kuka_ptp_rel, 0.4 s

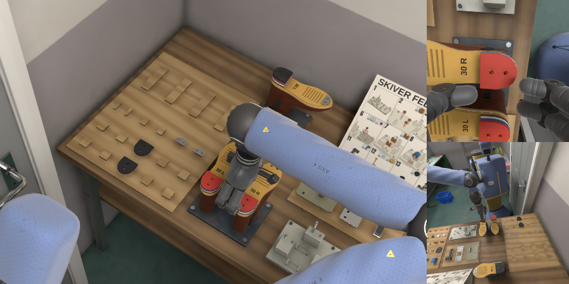R joints 145 48 -131 131 -70 27 2, 564 -285 178, 1 0 -100, -96 29 -1, 49, tips 0 -36 159, 15 35 160, -15 35 160. Torso joints 499. Base. Camera -167 -329 1384, 58 10 -81, 28 -96 8

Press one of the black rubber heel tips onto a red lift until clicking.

PTP_REL {A1 -2.77, A2 -7.87, A3 4.93, A4 -2.57, A5 3.22, A6 2.36, A7 7.06}
GRIP(49.2)
